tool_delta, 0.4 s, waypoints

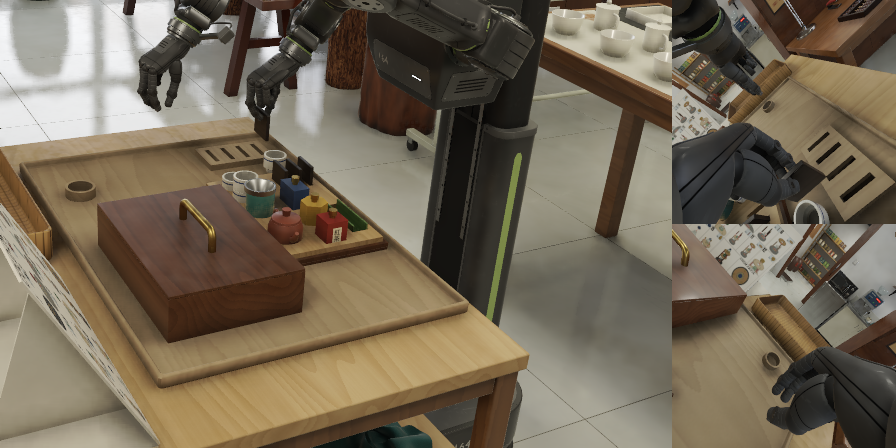R -254 664 1704, 1 100 -1, -76 0 -65, 13, tips 12 26 105, 20 52 106, 5 52 105, -8 33 55, -17 33 50. L -78 698 1780, 0 100 0, 87 0 49, 3, tips 13 -31 105, 21 -46 105, 6 -46 106, -8 -34 49, -18 -34 44. Base. Camera 1614, 4 46 89, 100 -9 0

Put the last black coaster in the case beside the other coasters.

R501501500500500500499t500500500i500500500m500500500r500500500l500500500 L396461486500500500497t501490497i499505498m500505498r500500500l500499499 B500500500
